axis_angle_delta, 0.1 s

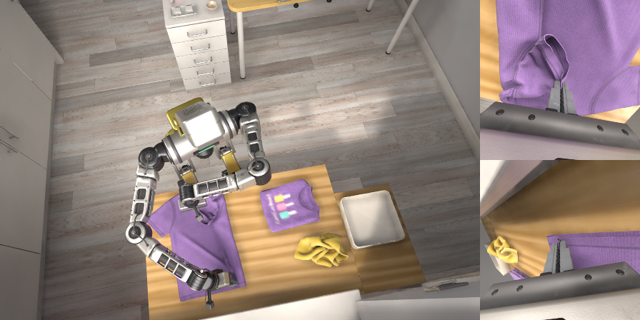R 619 -144 28, 30 53 -79, -20 -78 -59, 4. L 268 -150 57, 0 0 -100, -23 -97 0, 3. Base. Camera 727 -108 1459, -37 15 -91, 46 88 -4

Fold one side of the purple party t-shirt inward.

right position: 0.0 0.0 -0.3; rotation: 1.00 0.00 -0.01 1.4; gripper: 0.5
left position: 0.0 -0.3 -1.0; rotation: -0.93 0.19 0.31 0.1; gripper: 0.6
base: 0.0 0.0 0.0
